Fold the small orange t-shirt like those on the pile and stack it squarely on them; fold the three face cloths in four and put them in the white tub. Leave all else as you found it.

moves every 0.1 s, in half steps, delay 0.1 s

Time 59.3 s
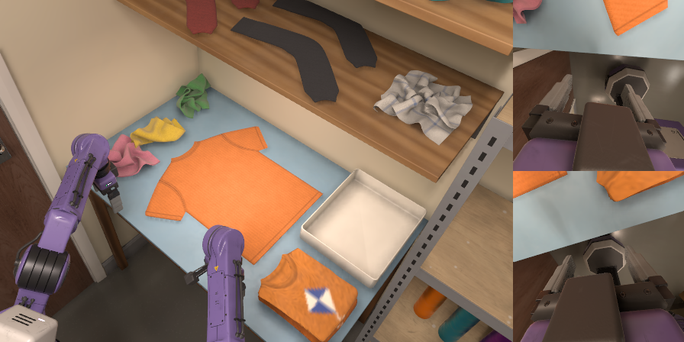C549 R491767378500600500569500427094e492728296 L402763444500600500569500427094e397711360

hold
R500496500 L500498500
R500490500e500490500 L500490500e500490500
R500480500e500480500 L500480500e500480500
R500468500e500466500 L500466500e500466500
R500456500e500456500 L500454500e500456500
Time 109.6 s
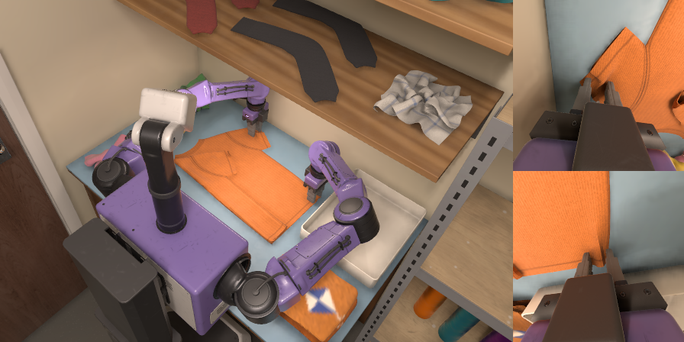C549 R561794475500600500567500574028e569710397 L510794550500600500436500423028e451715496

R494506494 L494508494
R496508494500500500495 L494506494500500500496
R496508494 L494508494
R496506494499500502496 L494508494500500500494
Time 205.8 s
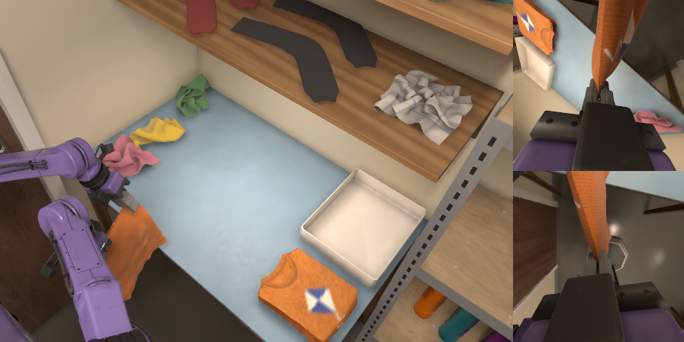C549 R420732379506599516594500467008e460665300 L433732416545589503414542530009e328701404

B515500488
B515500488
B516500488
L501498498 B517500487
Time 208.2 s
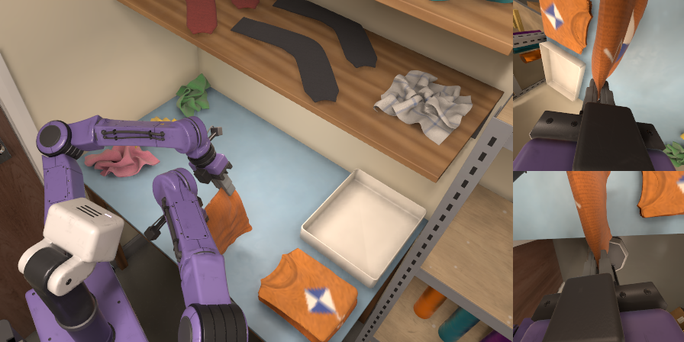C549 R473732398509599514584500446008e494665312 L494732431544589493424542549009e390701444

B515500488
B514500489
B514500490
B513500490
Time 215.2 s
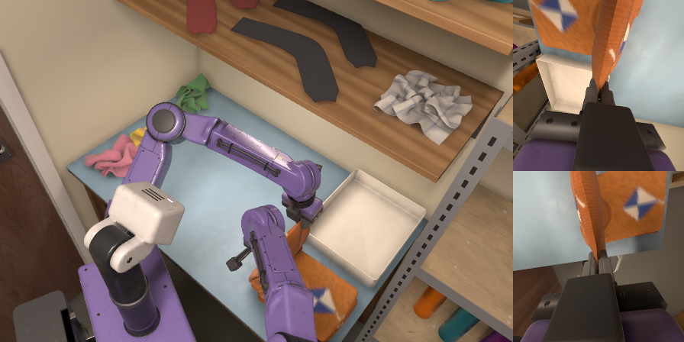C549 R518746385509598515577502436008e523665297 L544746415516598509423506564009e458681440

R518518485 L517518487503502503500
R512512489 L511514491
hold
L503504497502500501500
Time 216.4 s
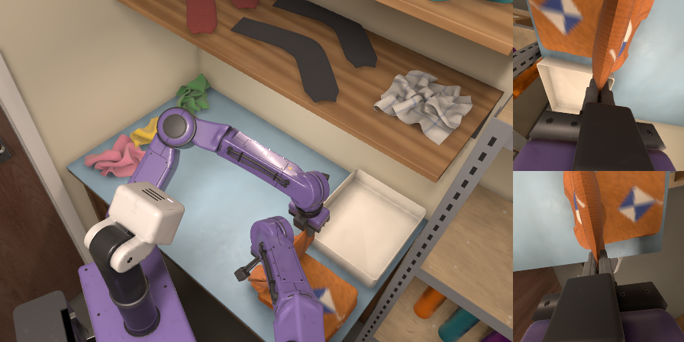C549 R522749382508598516577504436008e525665296 L547749412514598511423504564009e462681438

hold
R501502498 L500502500499500502500
R504506495e510506495 L503506497501500503500
R509512491501502503500e516508491 L509512492
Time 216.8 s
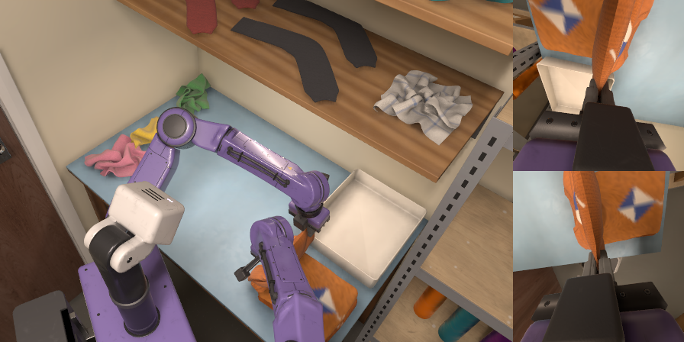C549 R522749382509598515577503436008e525665296 L547749412514598511423504564009e463681438

R515518486503502503500 L515518488503500503500
R522524484 L522524484503500503500
R523528480503500503500 L525530481504500506500
R526530479505500504500 L526532479
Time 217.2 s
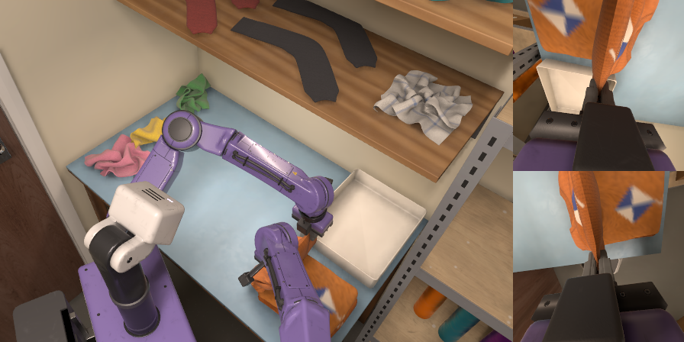C549 R524753380507598517577505436008e528667293 L550753410512598513423501564009e467682435

R527530477504500506500 L526532479505500504500
R527532477504500506500 L527532477503500503500
R527532477 L527532477505500504500
R527532477503500505500 L528532480503500505500
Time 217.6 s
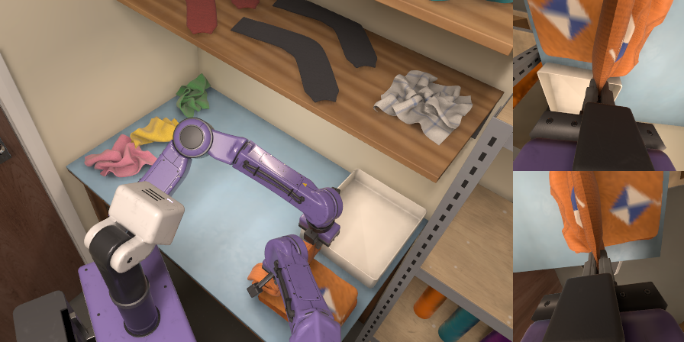C549 R529758377504598519577509436008e532669290 L554758407509598515423498564009e474684431

R528532480504500506500 L528532480504500506500
R528532478 L528532480
R527532477505502504500 L527532477505500504500
R527532477505502504500e528524473 L527530477505500504500
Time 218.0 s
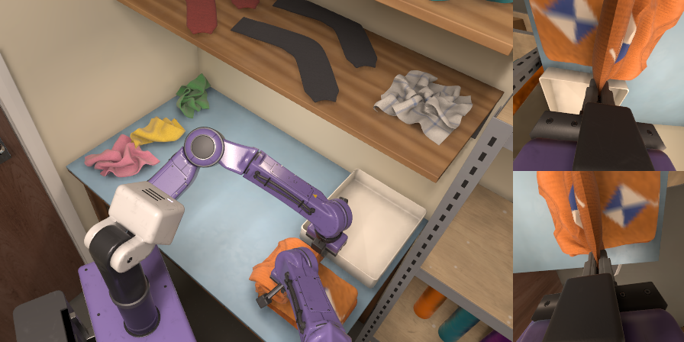C549 R533763373502598521577512437008e536672287 L558763404507598516423495564009e480687427

R527530477506502506500e531528470 L527532477504500506500
R527532477506500508500 L527532477506502506500
R528532478508500509500 L528532478506502508500
R528532478509500511500 L528532478508500507500
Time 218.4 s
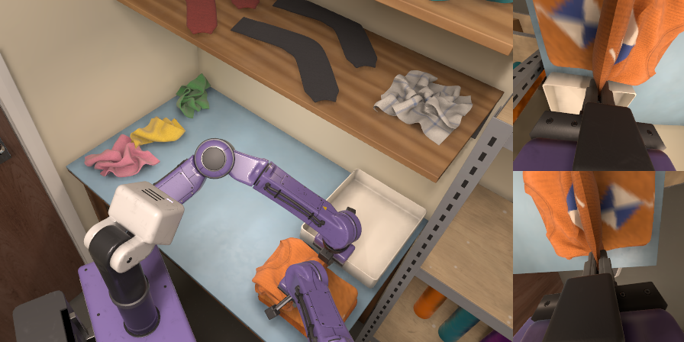C549 R538768370498597524576517437008e541676282 L562768400503598519424490564009e486690421

R528530478509500509500 L527532477508500507500
R527530477509500511500 L527530477508500507500
R527530477508500509500 L527530477506500506500
R527532477507500511500 L528530478506500508500
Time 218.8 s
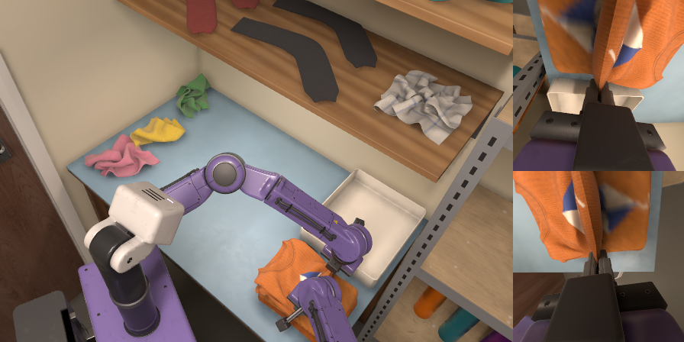C549 R542773367493596529575524438008e545681276 L567773397499597523424485563009e492695414

R528532478509500509500 L528532480506500506500
R528532478509500509500 L528532478506500506500
R528532478509502511500 L528532478506502506500
R526528479509502511500 L526528479506502506500
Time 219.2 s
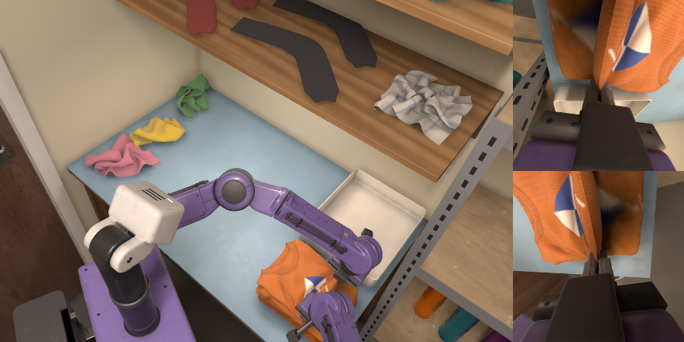C549 R546778363488594533573531440008e549687271 L571778394495596526425479562009e498702407

R523526480507500511500 L523526482
R520520485506500506500 L518522485503500503500
R514516490504500506500 L514518490
R511512493 L511514493502500501500
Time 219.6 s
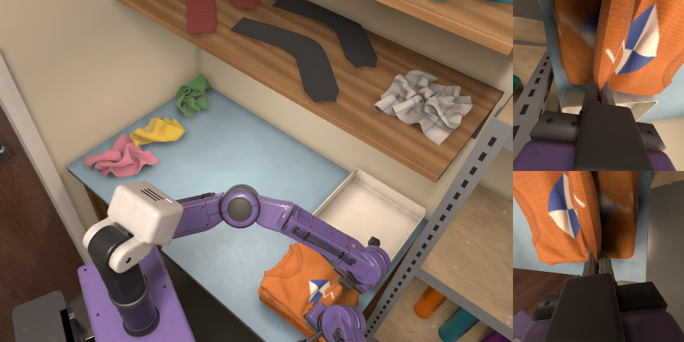C549 R549780361483591537572537441009e551693266 L574780391492596528425476562009e501708401

hold
hold
hold
hold
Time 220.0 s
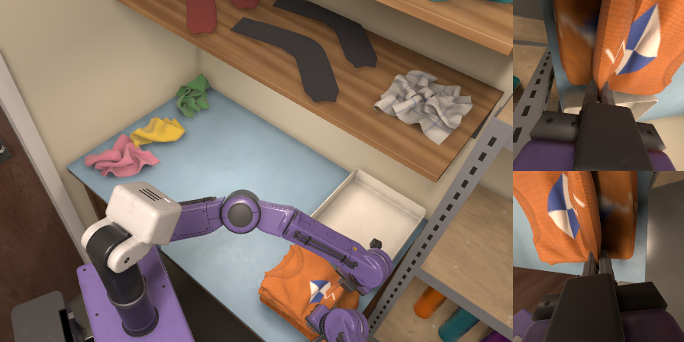C549 R549781361482591538571539441009e551694265 L574780391492595530426474562010e501709399

hold
R505508497497500497500 L505510497
R505506497 L508508496
R508502496495500496500 L509504497497500497500
R508498496493500496500 L512500496495500496500
R508496496491500495500 L512496496495500496500
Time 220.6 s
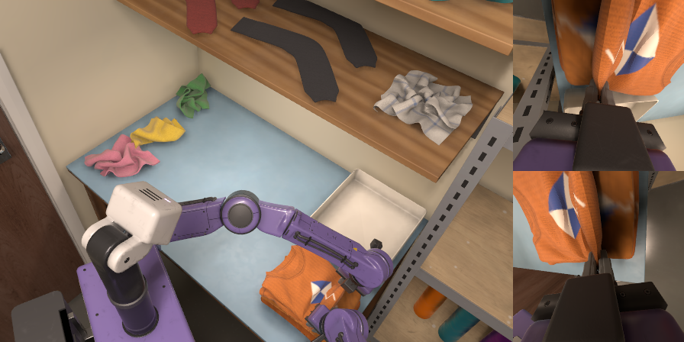C549 R550780360483591538571538441009e551693265 L575780391492595529426475562009e501709399

R508494496491498495510 L512494496495498496510
R511492493494498494507e497492503 L513494494496498494506
R513490492496500494515e496494499 L513492492496500494514
R512490489496500494500e497496497 L515490488
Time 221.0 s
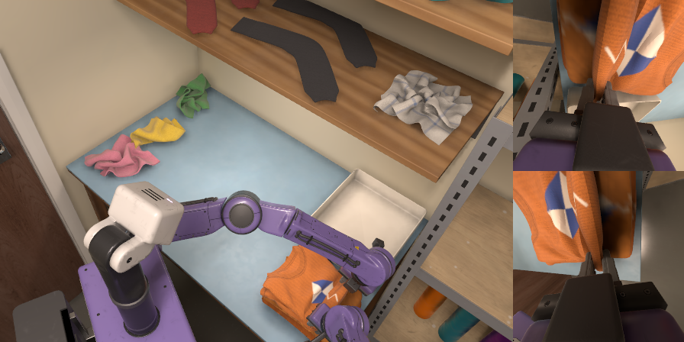C549 R552779360485593534573533440016e550691266 L577780390494596527425478562018e501709399

R513492487495500496531 L513490487497500497519
R515492488497500497500 L513494487497500497500
R515494488497500497500 L515494488495500496503
R515494488497500495500 L515496488496500494500
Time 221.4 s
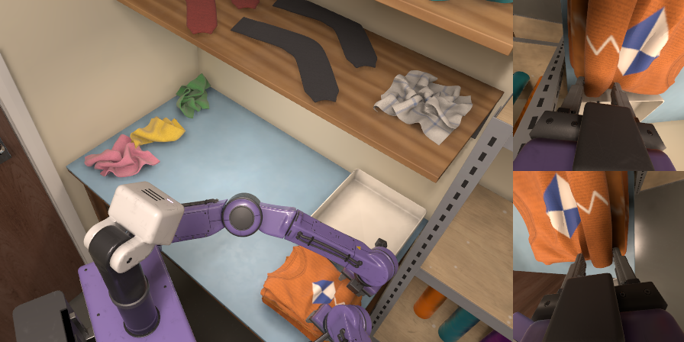C549 R554778358487594532573531439052e549691265 L579778388496597525424480563055e502710397

R515494488496500494505 L515494488494500492500
R515494488494500494500 L512494489494500492500
R515494488494500494500 L510494489494500492505
R514494490494500494500 L510496489494500494500
